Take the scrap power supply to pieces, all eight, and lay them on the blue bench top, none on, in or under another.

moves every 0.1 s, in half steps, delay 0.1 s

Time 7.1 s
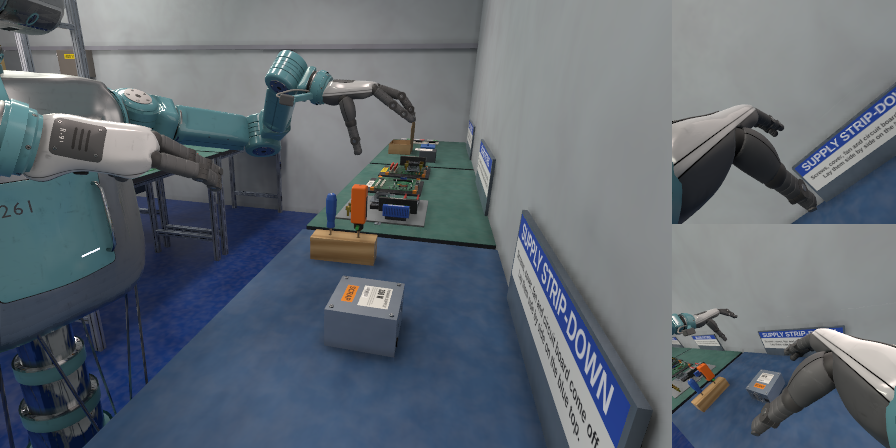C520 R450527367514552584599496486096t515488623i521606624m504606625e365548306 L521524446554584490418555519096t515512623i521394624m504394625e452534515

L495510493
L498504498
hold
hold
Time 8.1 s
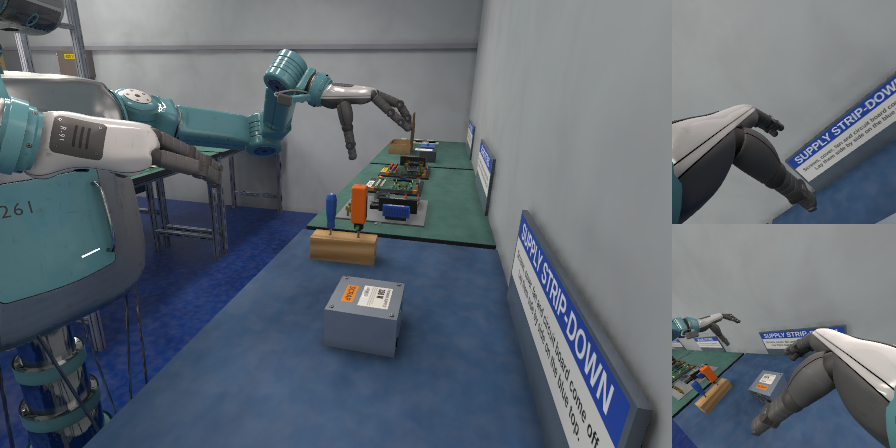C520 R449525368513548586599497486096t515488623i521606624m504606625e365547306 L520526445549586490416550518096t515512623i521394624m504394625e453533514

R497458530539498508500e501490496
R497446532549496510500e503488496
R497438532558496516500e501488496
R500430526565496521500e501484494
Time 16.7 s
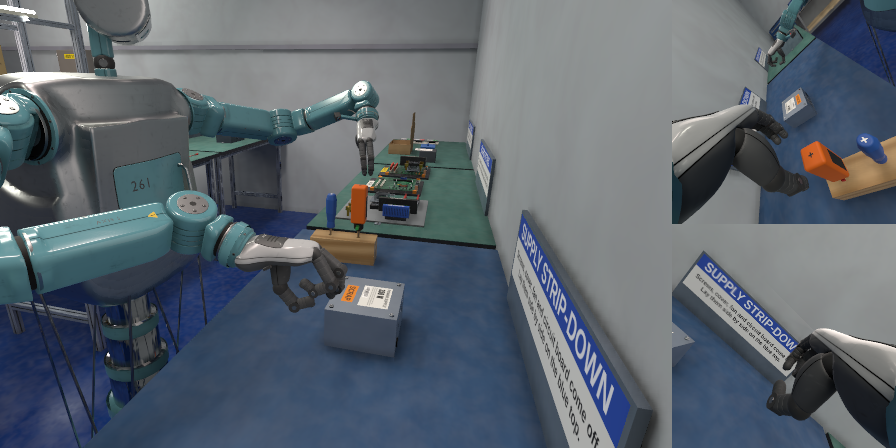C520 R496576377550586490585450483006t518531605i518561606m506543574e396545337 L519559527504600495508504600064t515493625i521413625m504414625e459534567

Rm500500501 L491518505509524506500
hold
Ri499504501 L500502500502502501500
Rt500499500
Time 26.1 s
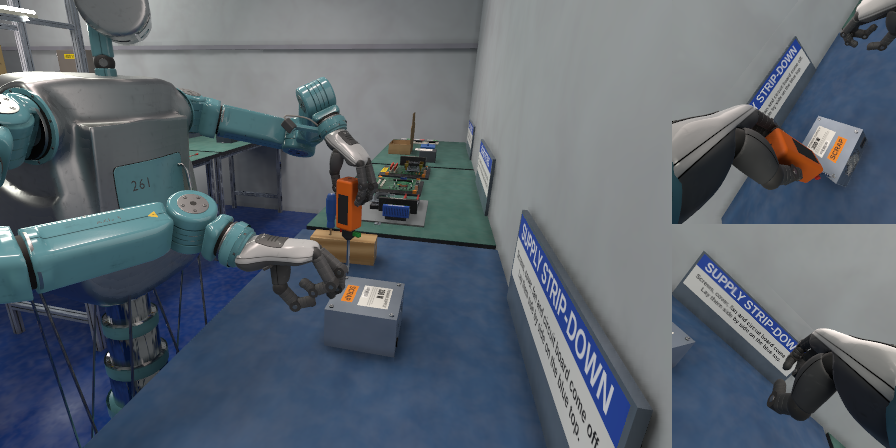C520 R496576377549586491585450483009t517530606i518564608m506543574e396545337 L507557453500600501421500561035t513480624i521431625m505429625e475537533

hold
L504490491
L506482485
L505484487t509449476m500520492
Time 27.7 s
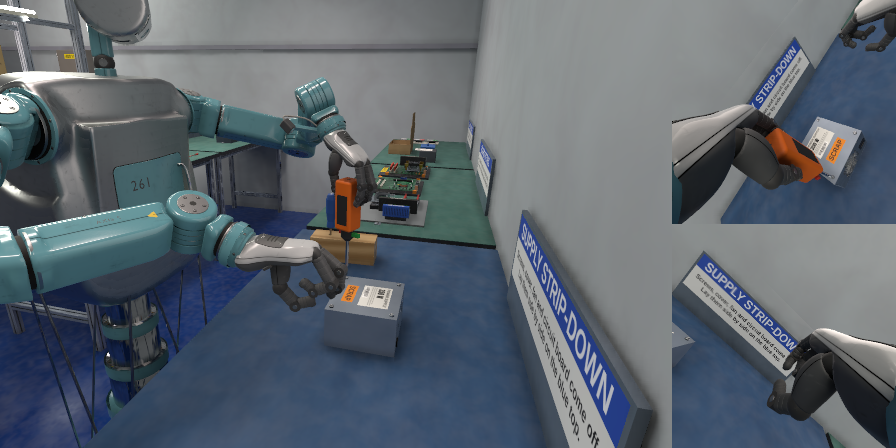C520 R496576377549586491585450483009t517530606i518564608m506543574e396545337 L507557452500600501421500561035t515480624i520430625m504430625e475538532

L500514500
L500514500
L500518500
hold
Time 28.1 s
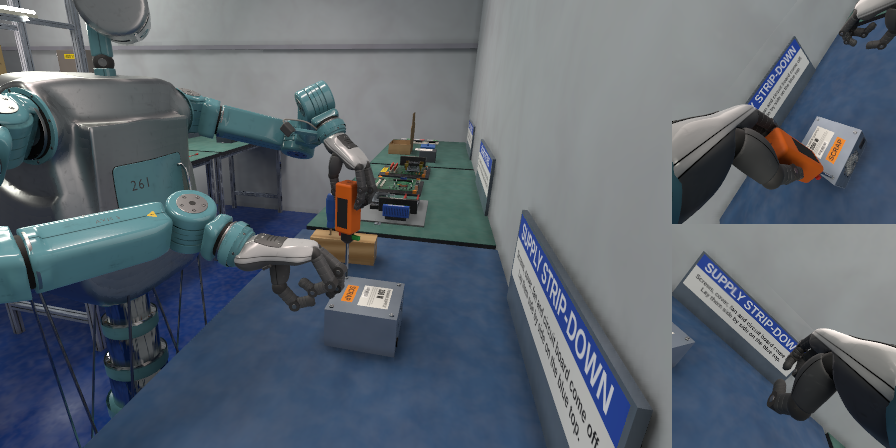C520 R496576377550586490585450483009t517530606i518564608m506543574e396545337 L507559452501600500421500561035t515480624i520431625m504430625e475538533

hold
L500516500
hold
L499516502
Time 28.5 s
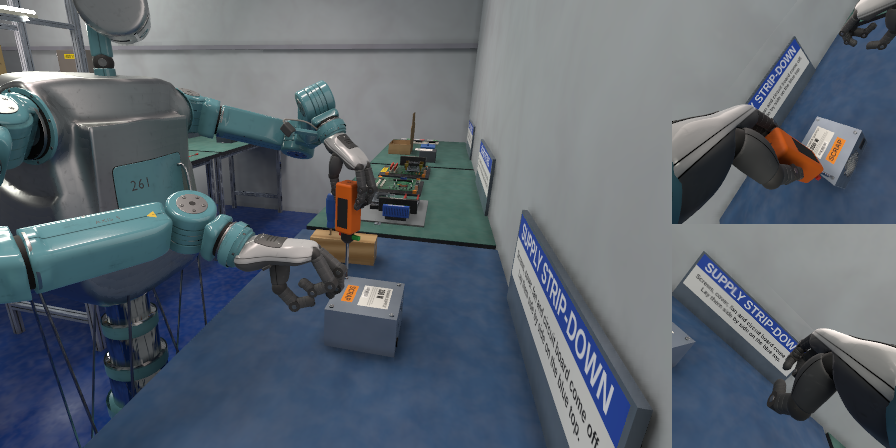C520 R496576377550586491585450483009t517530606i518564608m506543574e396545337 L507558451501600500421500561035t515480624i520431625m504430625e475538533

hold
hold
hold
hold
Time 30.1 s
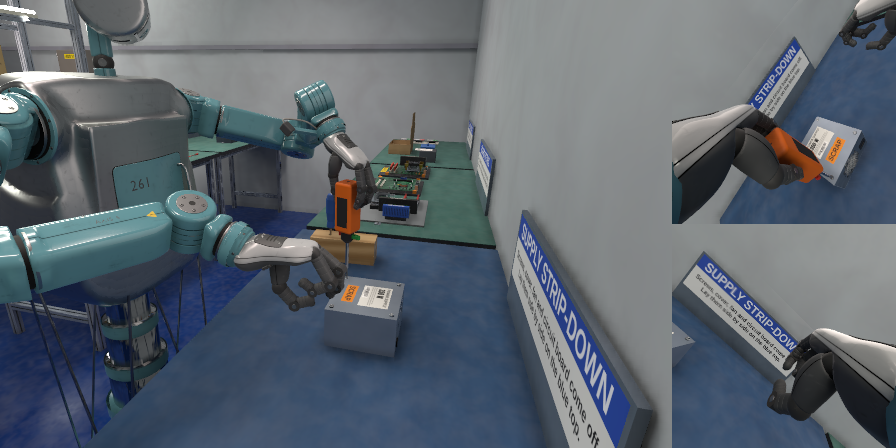C520 R496576377550586491585450483009t517530606i518564608m506543574e396545337 L507558451501600500421500561035t515480624i520431625m504430625e475538533

hold
L502516501
hold
hold
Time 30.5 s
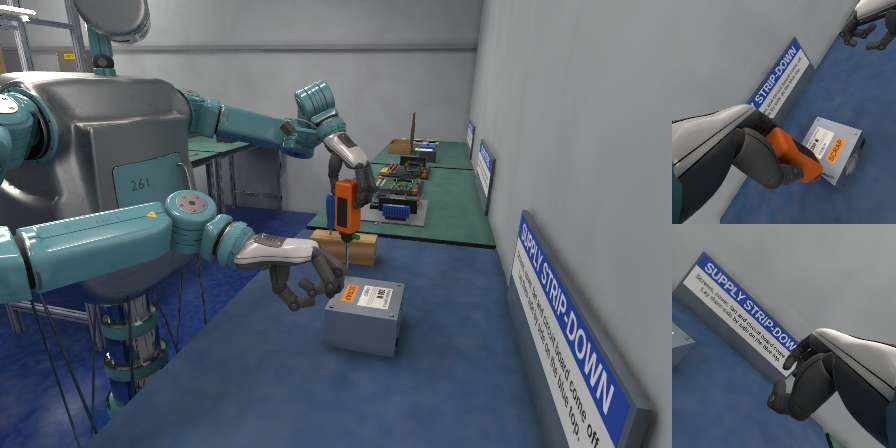C520 R496576377550586491585450483009t517530606i518564608m506543574e396545337 L507558451501600500421500561035t515480624i520431625m504430625e475538533

L499516502
hold
hold
hold
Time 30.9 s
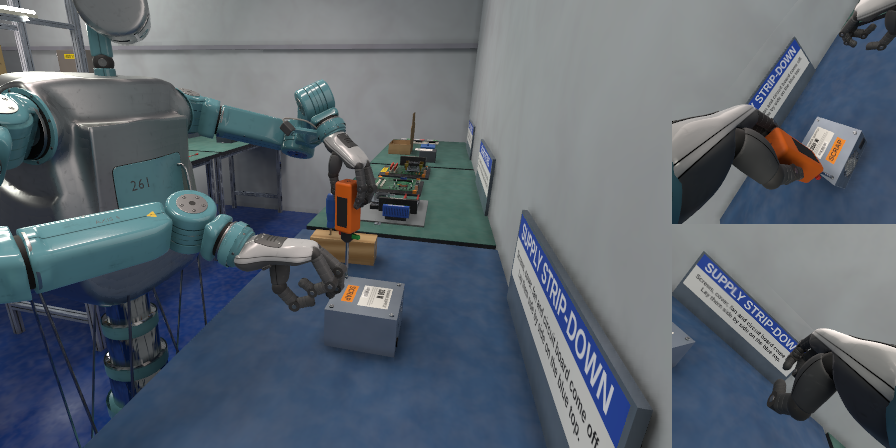C520 R496576377550586491585450483009t517530606i518564608m506543574e396545337 L507558451501600500421500561035t515480624i520431625m504430625e475538533

hold
hold
hold
hold
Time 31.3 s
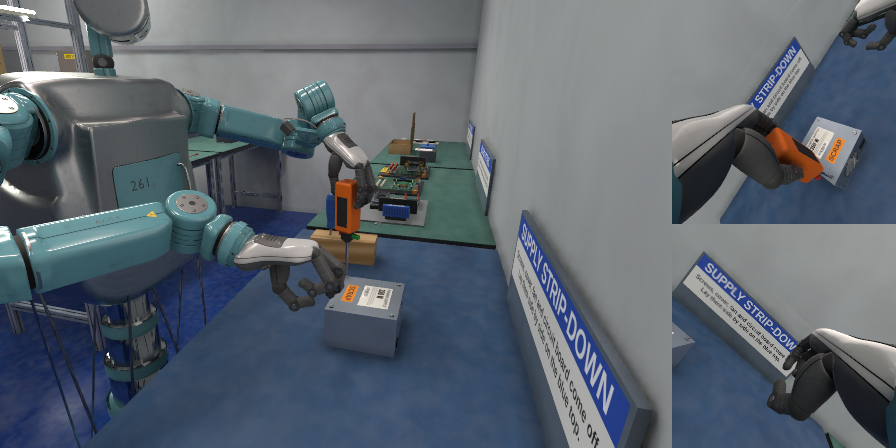C520 R496576377550586491585450483009t517530606i518564608m506543574e396545337 L507558451501600500421500561035t515480624i520431625m504430625e475538533

hold
hold
hold
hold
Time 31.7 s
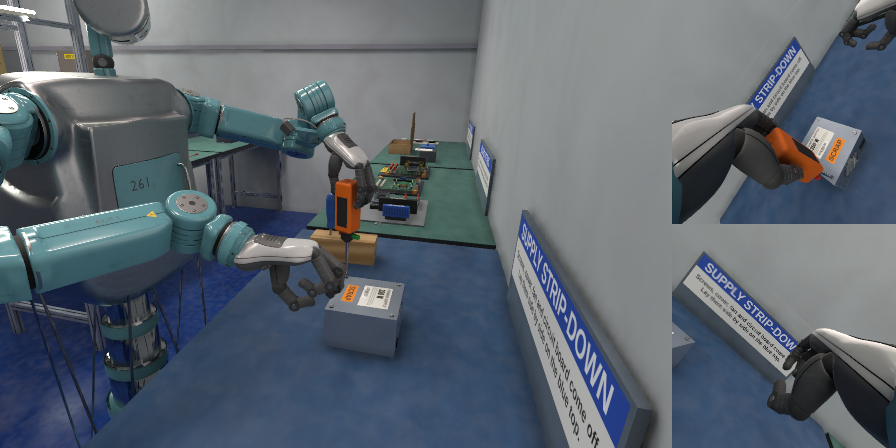C520 R496576377550586491585450483009t517530606i518564608m506543574e396545337 L507558452501600500421500561035t515480624i520431625m504430625e475538533

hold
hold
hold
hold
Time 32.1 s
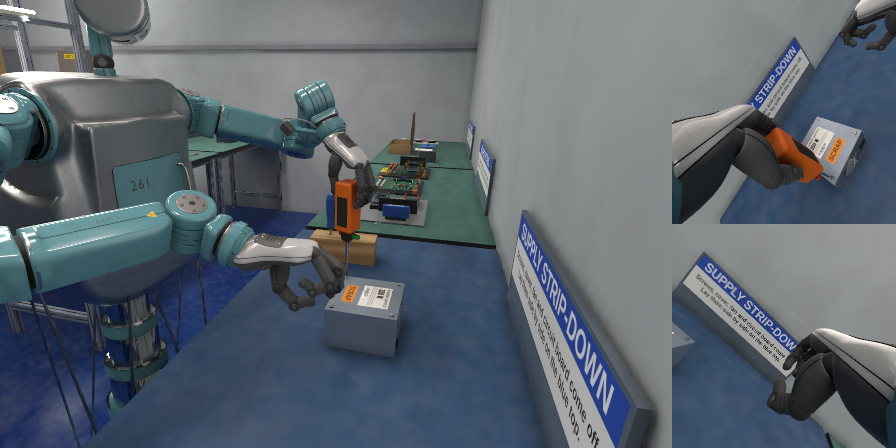C520 R496576377550586491585450483009t517530606i518564608m506543574e396545337 L507558452501600500421500561035t515480624i520431625m504430625e475538533

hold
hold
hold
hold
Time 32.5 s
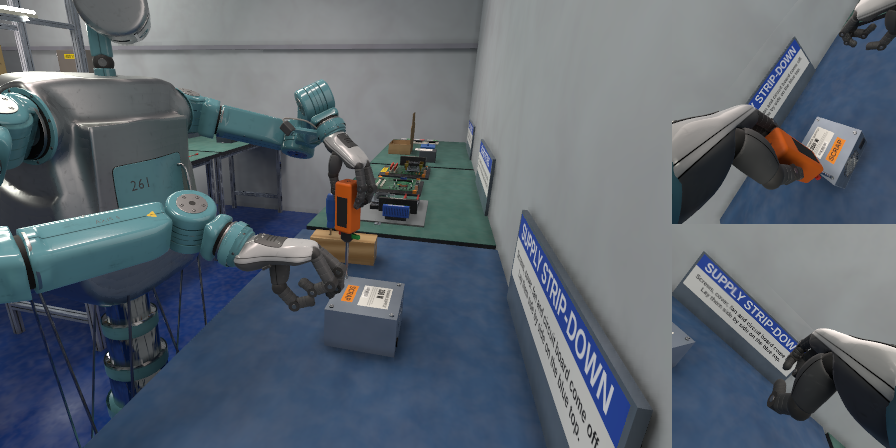C520 R496576377550586491585450483009t517530606i518564608m506543574e396545337 L507558452501600500421500561035t515480624i520431625m504430625e475538533

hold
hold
L502514501
hold
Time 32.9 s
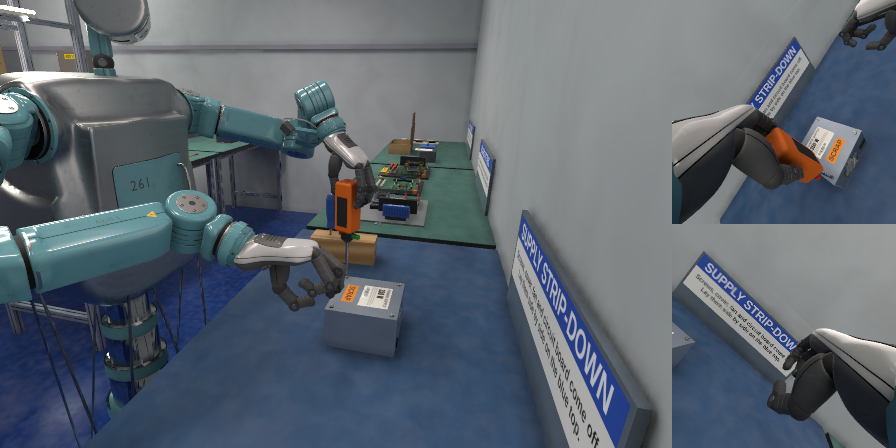C520 R496576377550586491585450483009t517530606i518564608m506543574e396545337 L507558452501600500421500561035t515480624i520431625m504430625e475538533

hold
hold
hold
hold
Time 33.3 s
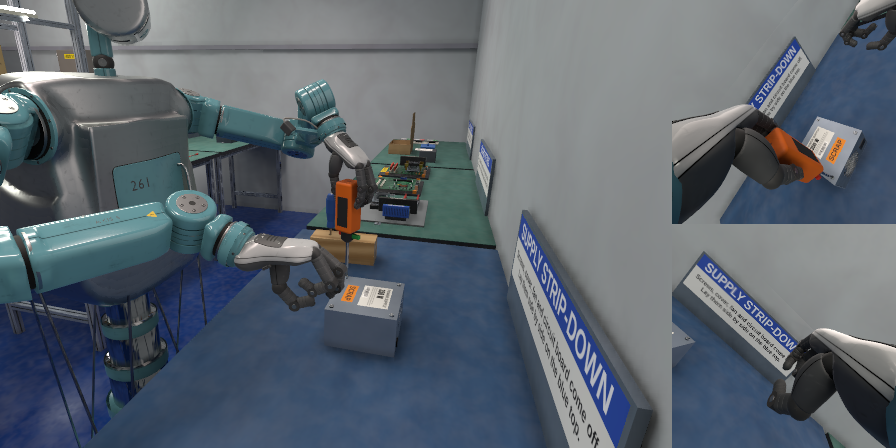C520 R496576377550586491585450483009t517530606i518564608m506543574e396545337 L507558451501600501421500561035t515480624i520431625m504430625e475538532

hold
hold
hold
L499508502
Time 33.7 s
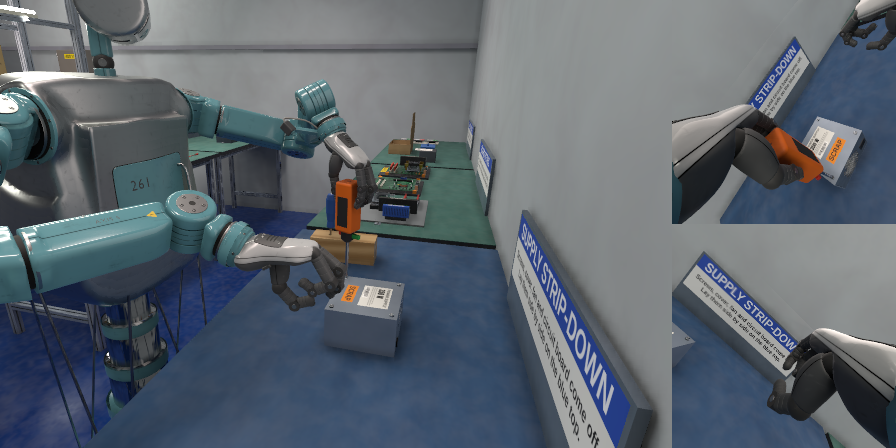C520 R496576377550586491585450483009t517530606i518564608m506543574e396545337 L507558452501600501421500561035t515480624i520431625m504430625e475538532

L499502502
L500488500
L500476496
L494470478
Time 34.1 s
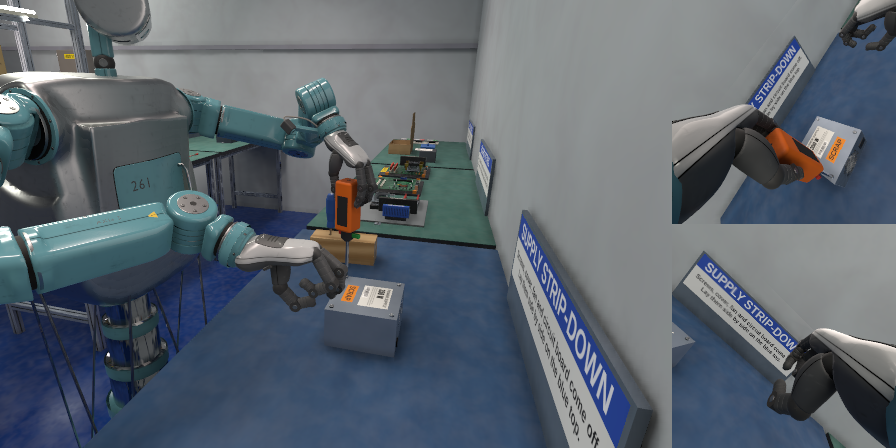C520 R496576377549586491585450483009t517530606i518564608m506543574e396545337 L507556451500600501421499561035t516480624i520430625m504430625e475537532

L488476456
L480488432
L476498415499500502500
L475502408
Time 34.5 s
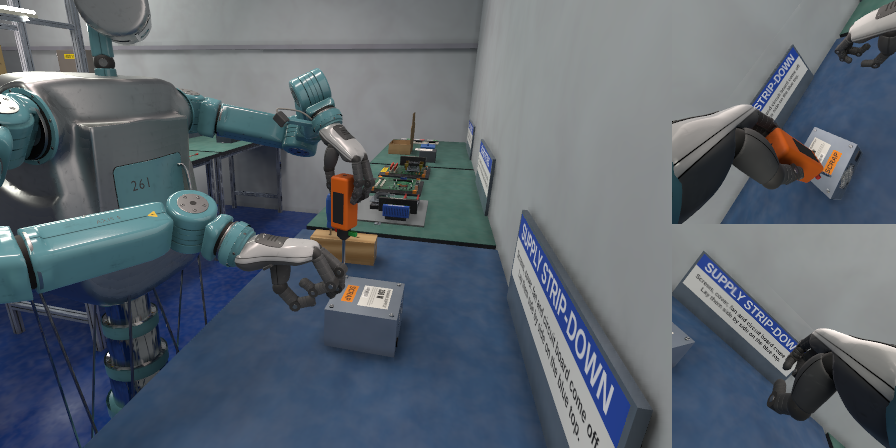C520 R496576377549586490585450483009t517530606i518564608m506543574e396545337 L504553441500600501421499561035t516480624i520430625m504430625e477535524

L475504412
L483510441
L492512473
L498510495498498499500
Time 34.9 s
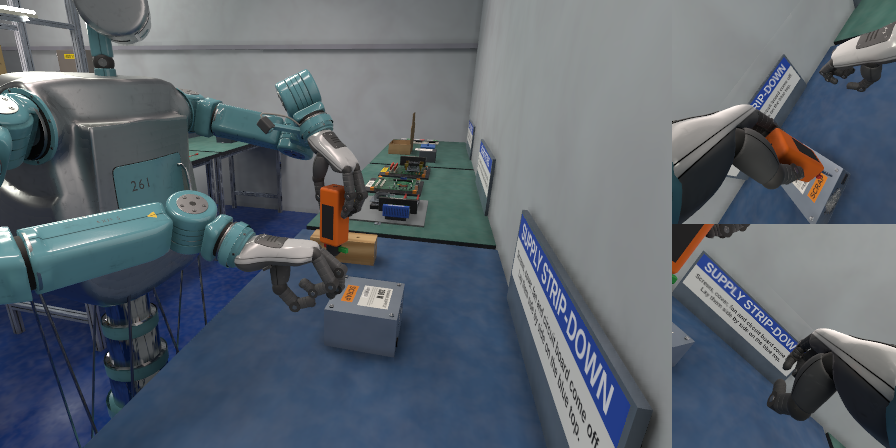C520 R496576377549586491585450483009t517530606i518564608m506543574e396545337 L500555425499600501421499561035t516480624i520430625m504430625e476534508

hold
hold
hold
L497502486
L495506474
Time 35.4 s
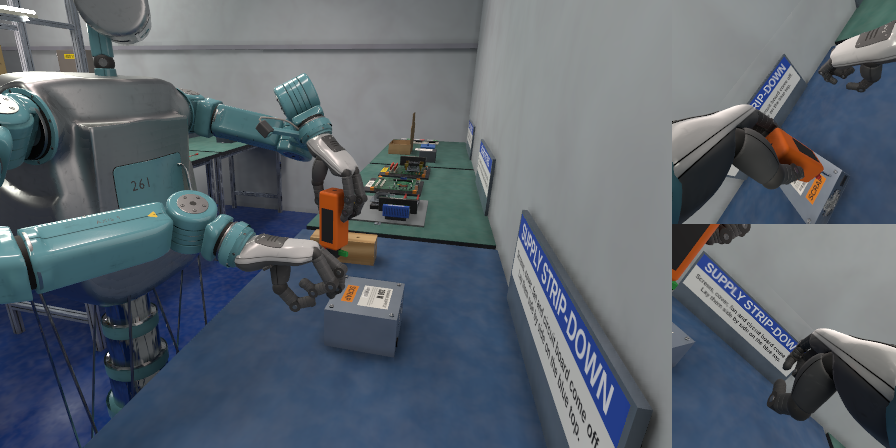C520 R496576377549586491585450483009t517530606i518564608m506543574e396545337 L500556425500600500420500560035t516480624i520430625m504430625e476535508

L494504478
hold
L500498500
hold
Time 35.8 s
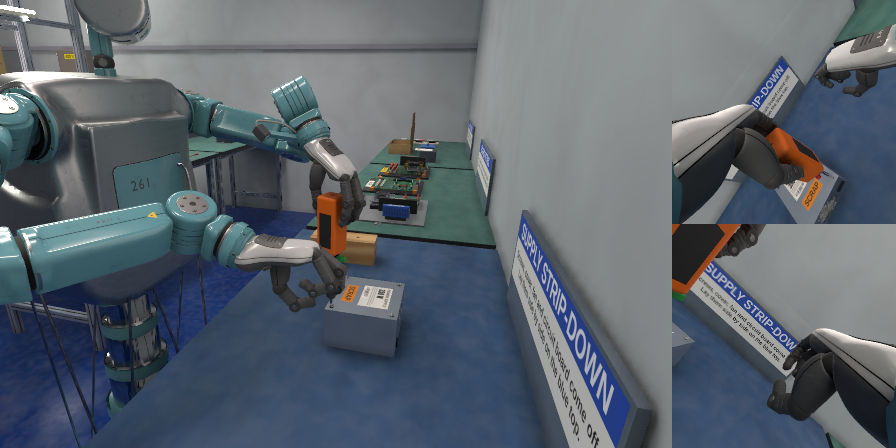C520 R496576377549586491585450483009t517530606i518564608m506543574e396545337 L499557421500600500420500560035t516480624i520430625m504430625e475535505

L501496503
L503494514
L507490526
L504492521t505449475m500518493
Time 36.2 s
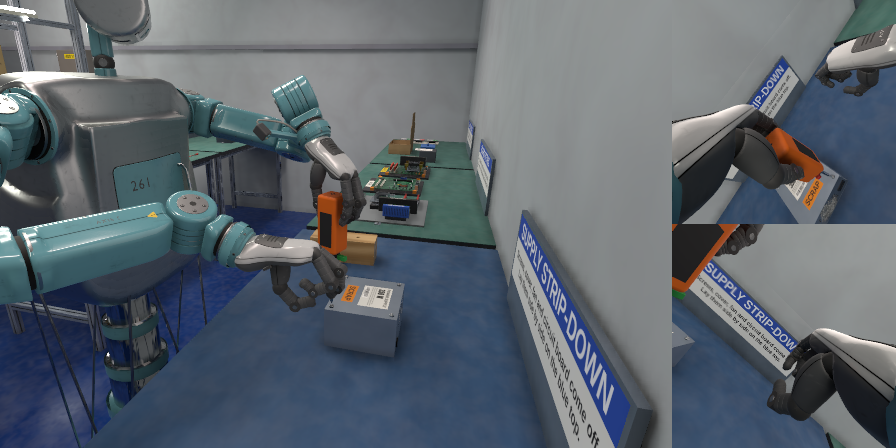C520 R496576377549586491585450483009t517530606i518564608m506543574e396545337 L499556423500600500420500560035t516480624i520430625m504430625e476535507

L501496509
hold
hold
L497500492
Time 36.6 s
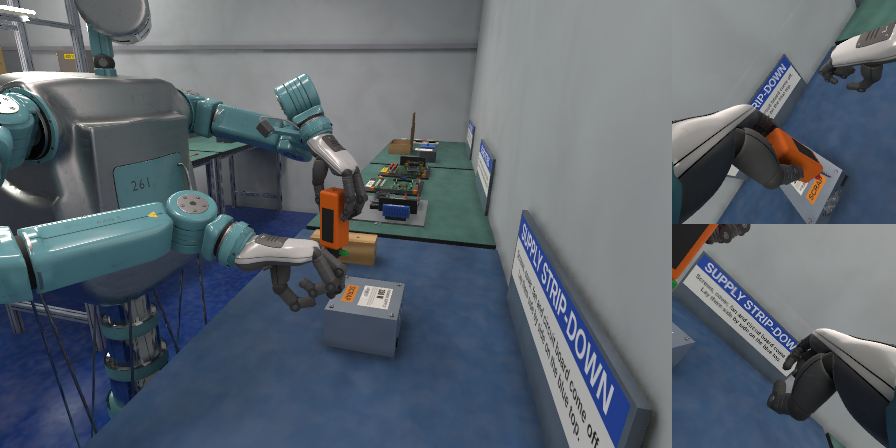C520 R496576377549586491585450483009t517530606i518564608m506543574e396545337 L500556425500600500420500560035t515480624i520430625m503430625e476535508

L495502485e500492489
L495502481
L495502481
hold
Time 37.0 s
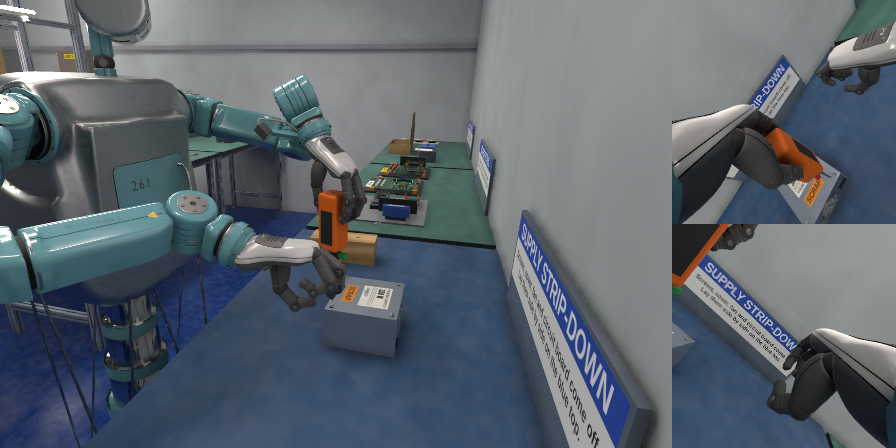C520 R496576377549586491585450483009t517530606i518564608m506543574e396545337 L499557423500600500420500560035t515480624i520430625m503430625e476534506

hold
L500498500
hold
hold
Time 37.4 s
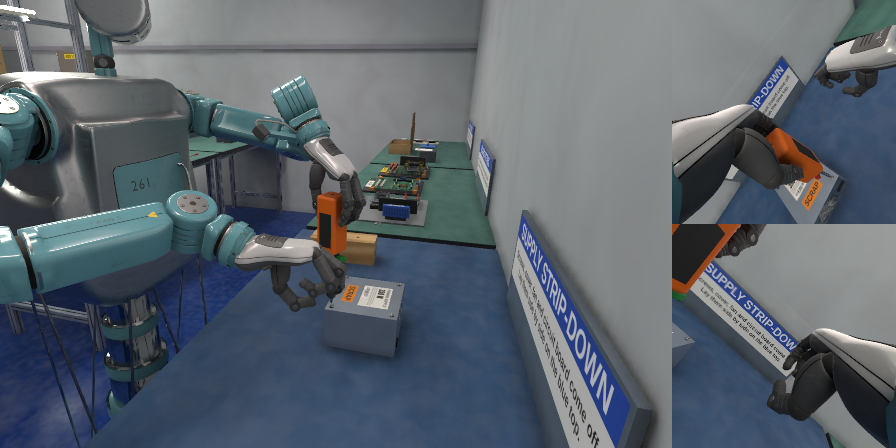C520 R496576377549586491585450483009t517530606i518564608m506543574e396545337 L499557421500600500420500560035t515480624i520430625m503430625e476535505

L501504498
L499510497
L498514499
L500514500
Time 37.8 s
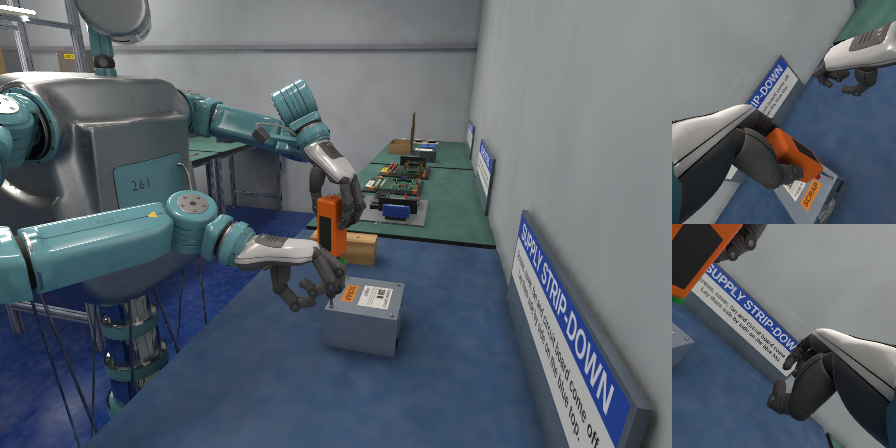C520 R496576377549586491585450483009t517530606i518564608m506543574e396545337 L499558421500600500420500560035t515480624i520430625m503430625e475535505

L501518503
hold
hold
hold
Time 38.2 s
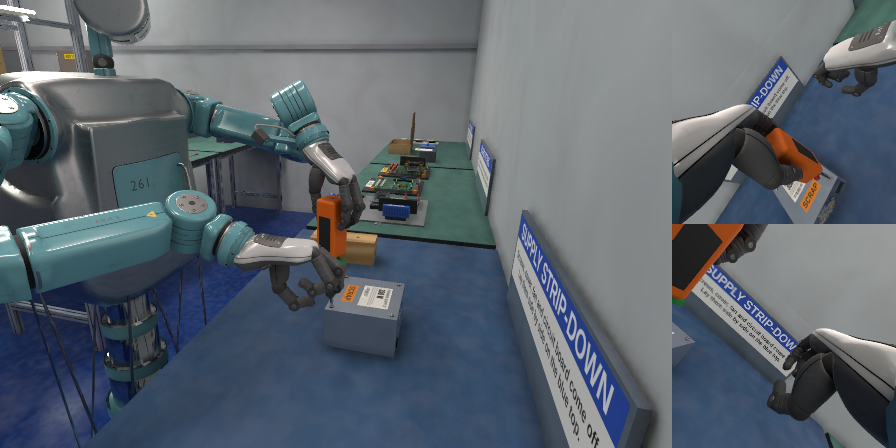C520 R496576377550586490585450483009t517530606i518564608m506543574e396545337 L499559421500600499420501560035t514480624i520431625m503430625e475536505

hold
hold
hold
hold
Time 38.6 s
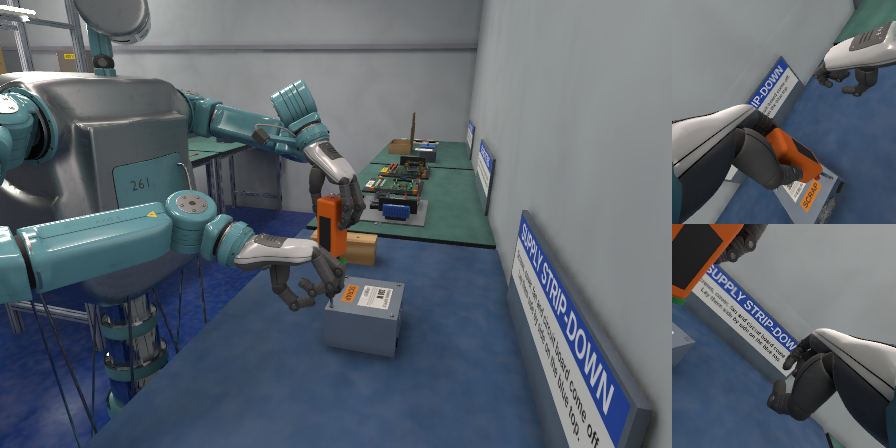C520 R496576377550586490585450483009t517530606i518564608m506543574e396545337 L499558421500600499420500560035t514480624i520431625m503430625e475536505

L500516500
hold
hold
hold
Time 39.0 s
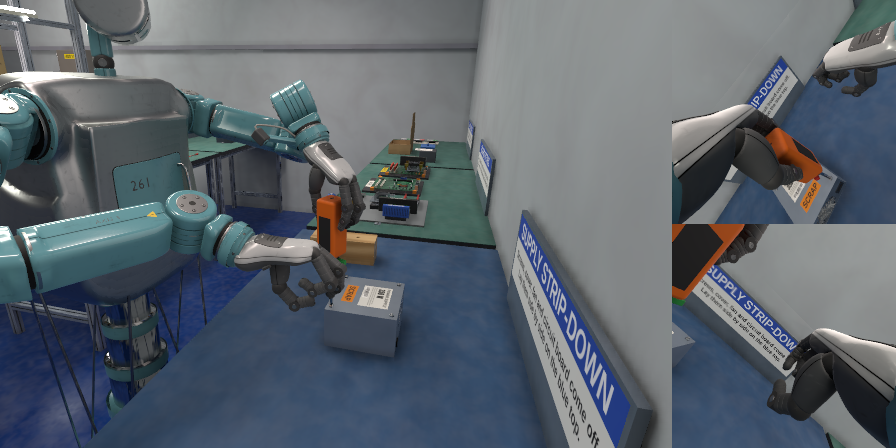C520 R496576377550586491585450483009t517530606i518564608m506543574e396545337 L499559421500600500420500560035t514480624i520431625m503430625e475536505

hold
hold
L501516503
hold
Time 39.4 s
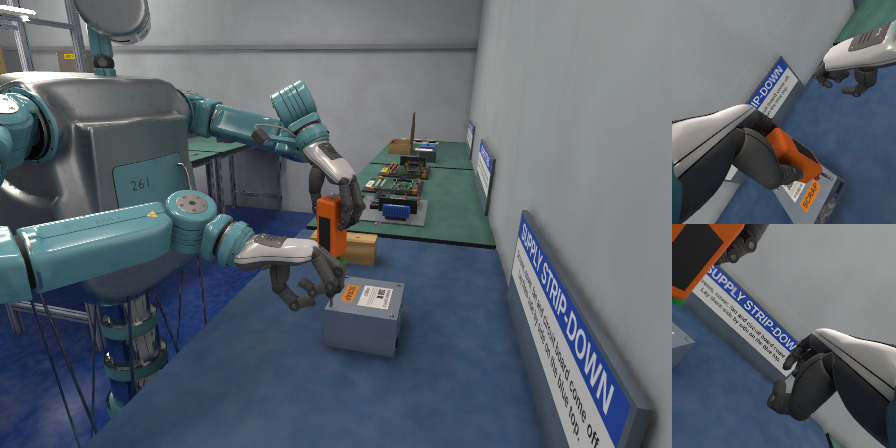C520 R496576377550586491585450483009t517530606i518564608m506543574e396545337 L499558421500600499420500560035t514480624i520431625m503430625e475536505

hold
L501516503
hold
hold
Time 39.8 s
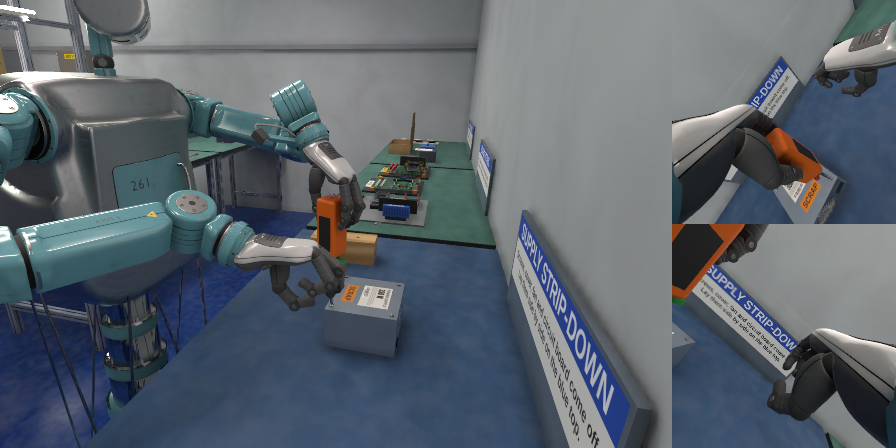C520 R496576377550586490585450483009t517530606i518564608m506543574e396545337 L499558421500600499420500560035t514480624i520431625m503430625e475536505

L501516503
hold
hold
hold
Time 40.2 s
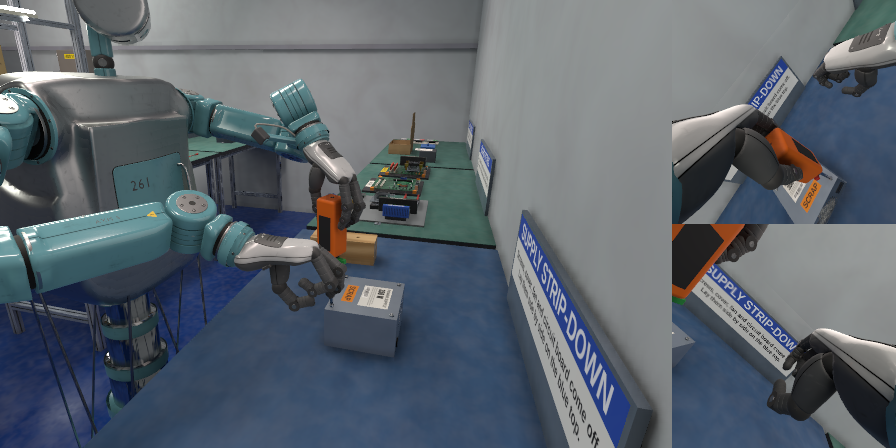C520 R496576377550586490585450483009t517530606i518564608m506543574e396545337 L499558421500600499420500560035t514480624i520431625m503430625e475536505

L501516503
hold
hold
hold
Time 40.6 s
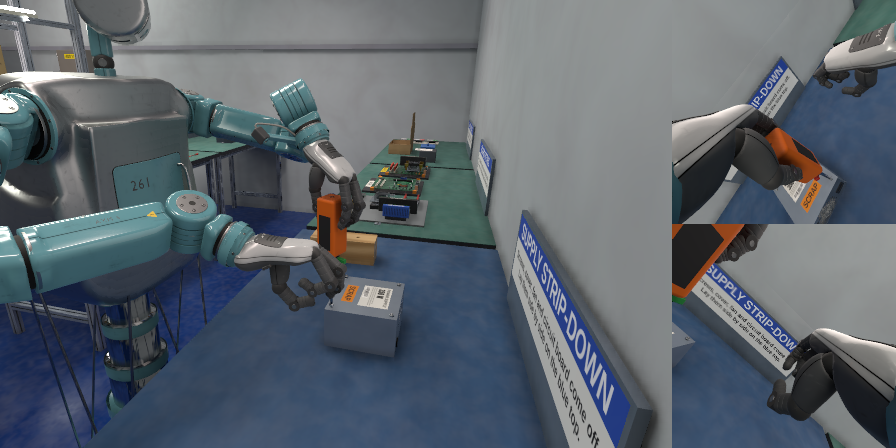C520 R496576377550586490585450483009t517530606i518564608m506543574e396545337 L499558421500600499420500560035t514480624i520431625m503430625e475535505

hold
L502516501
hold
hold
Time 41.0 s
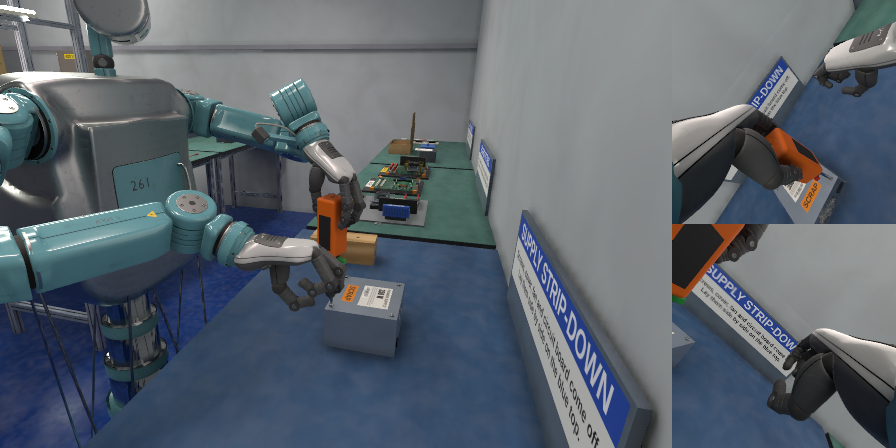C520 R496576377550586490585450483009t517530606i518564608m506543574e396545337 L499558421500600500420500560035t514480624i520431625m503430625e475535505

hold
hold
hold
hold
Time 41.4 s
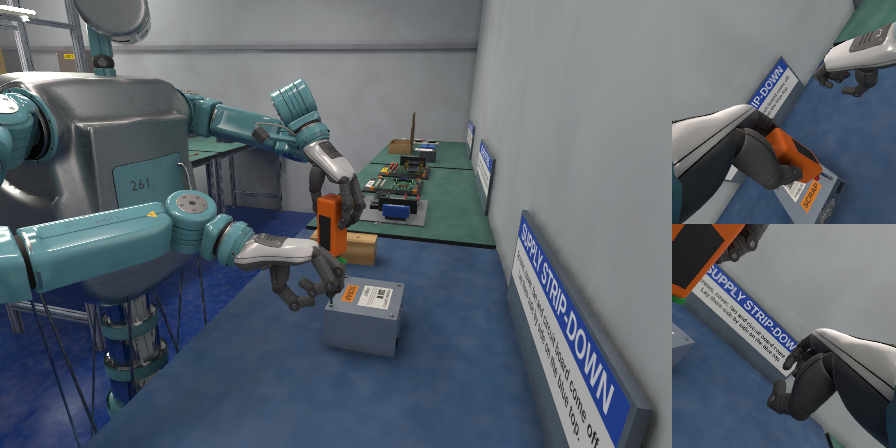C520 R496576377550586490585450483009t517530606i518564608m506543574e396545337 L499558421500600500420500560035t514480624i520431625m503430625e475535504

hold
L501514503
hold
L501516503
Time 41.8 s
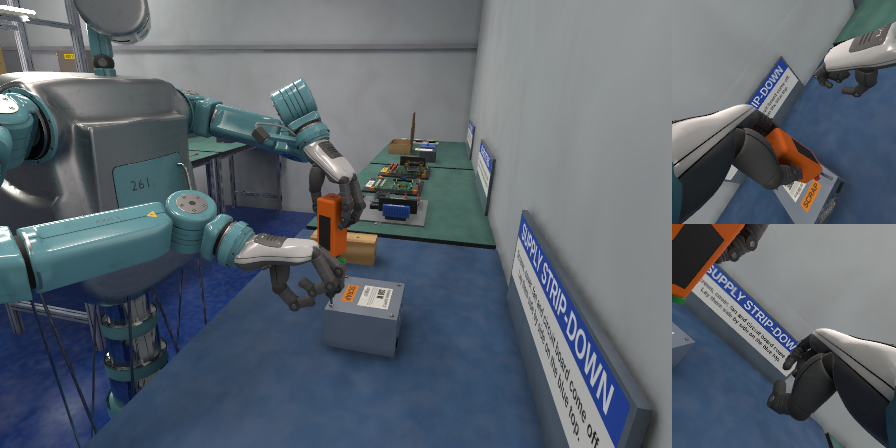C520 R496576377550586490585450483009t517530606i518564608m506543574e396545337 L499558421500600500420500560035t514480624i520431625m503430625e475535505

hold
hold
hold
hold
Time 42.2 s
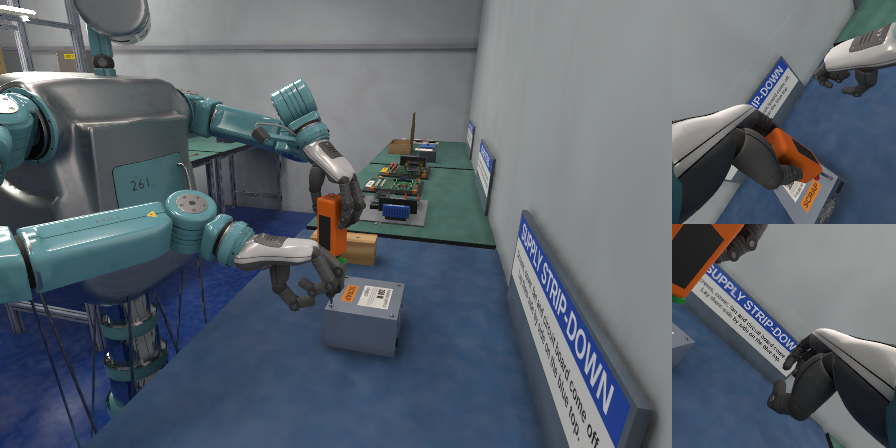C520 R496576377550586490585450483009t517530606i518564608m506543574e396545337 L499558421500600499420500560035t514480624i520431625m503430625e475535505

hold
hold
L499508502
L499500502
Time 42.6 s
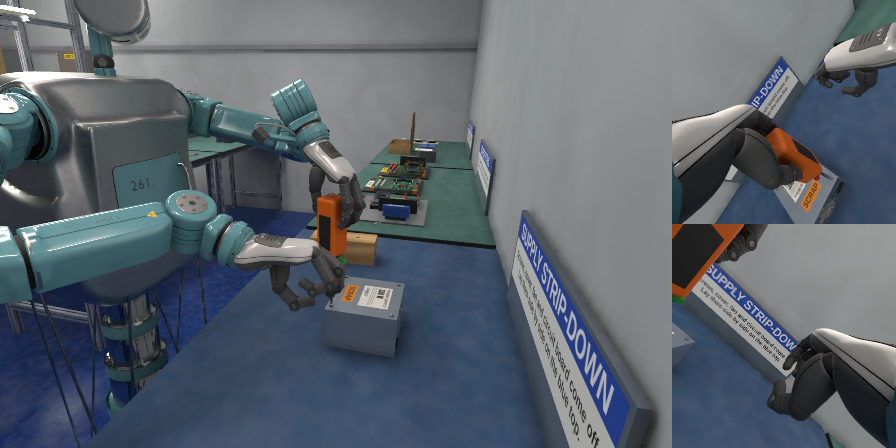C520 R496576377550586490585450483009t517530606i518564608m506543574e396545337 L499558421500600500420500560035t514480624i520431625m503430625e475535505

L500484500
L507470499
L536470491
L570484481
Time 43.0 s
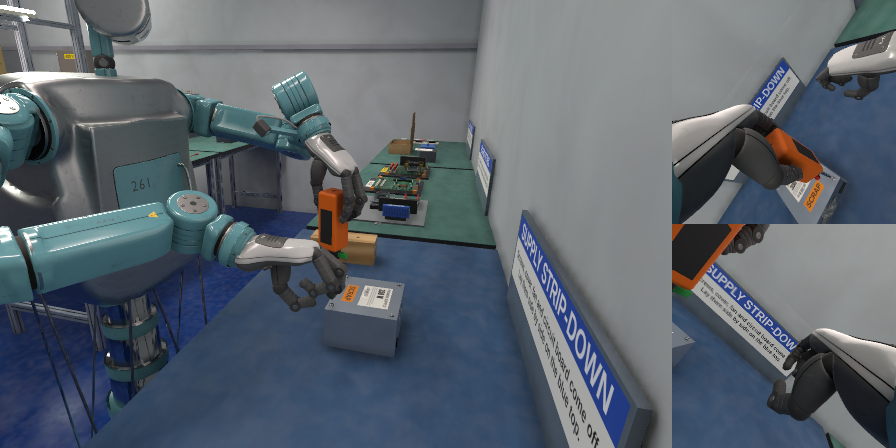C520 R496576377549586491585450483009t517530606i518564608m506543574e396545337 L500554421500600500420500560035t514480624i520431625m503430625e476534504

L595494474
L600500472
L570510481
L533516492
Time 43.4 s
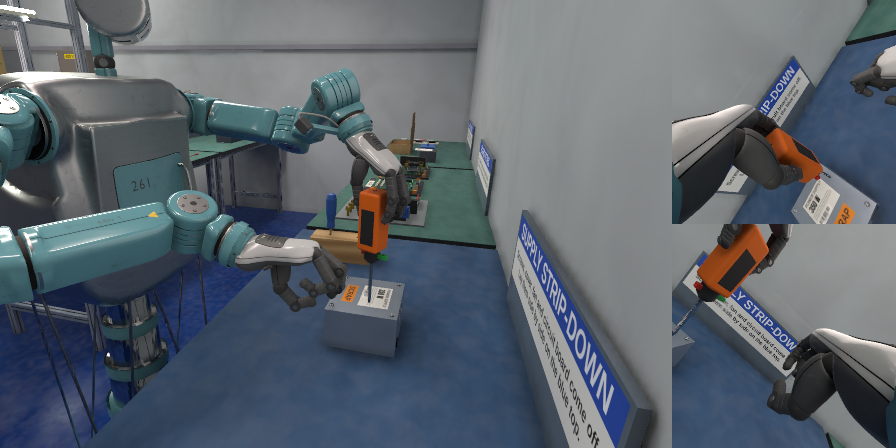C520 R496576377549586490585450483009t517530606i518564608m506543574e396545337 L520554415499600500420499560035t514480624i520431625m503430625e474527494

L512510498
L504502500501500498500
hold
hold
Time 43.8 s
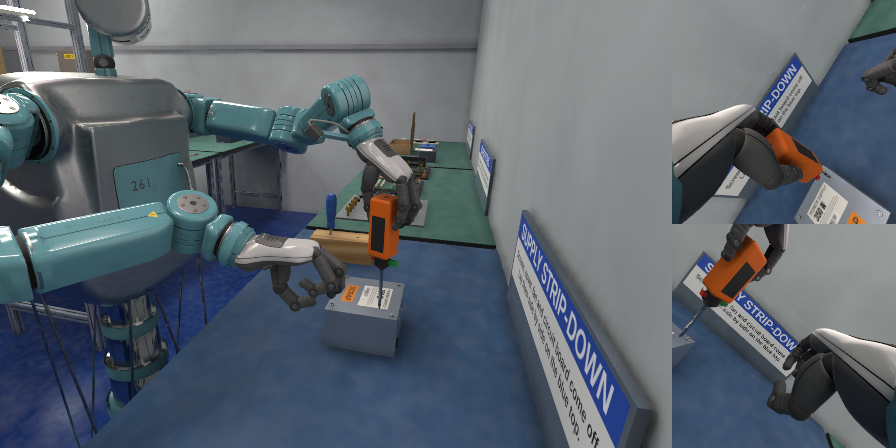C520 R496576377549586491585450483009t517530606i518564608m506543574e396545337 L522556415500600501420499560035t514480624i520431625m503430625e473528493

L510500496
L522502494
L527502492e494478483
L526502493e495472485
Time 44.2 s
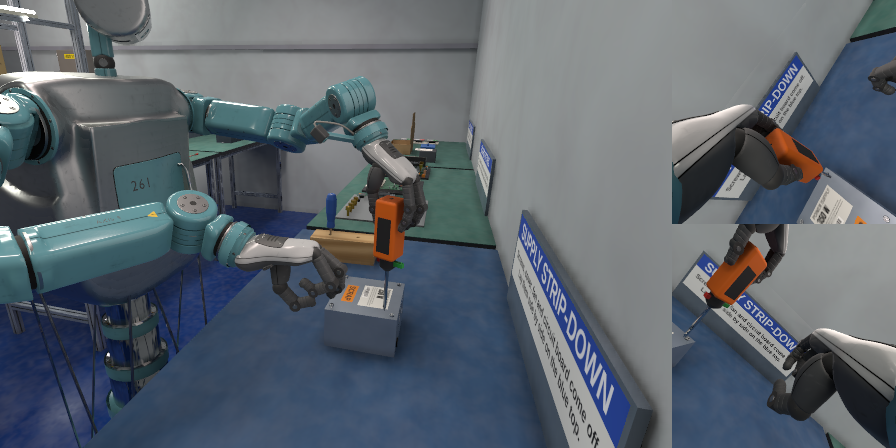C520 R496576377549586490585450483009t517530606i518564608m506543574e396545337 L525557414500600501420499560035t514480624i520431625m503430625e473525490

L517498496
L505498498
hold
hold
Lt508449475
